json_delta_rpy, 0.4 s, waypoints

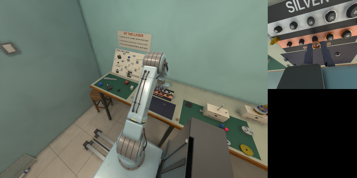R 76 -560 54, 0 1 -100, -100 1 0, 21. Base. Camera -20 112 648, 36 -64 -68, -87 -49 0

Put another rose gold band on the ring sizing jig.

{"arm": {"position": {"x": 2.5, "y": 1.1, "z": -4.2}, "rotation": {"roll": 0.0, "pitch": 0.3, "yaw": 0.5}, "grip": 0.00}, "base": {"forward": -0.5, "left": 0.1, "turn_left": 0.0}}
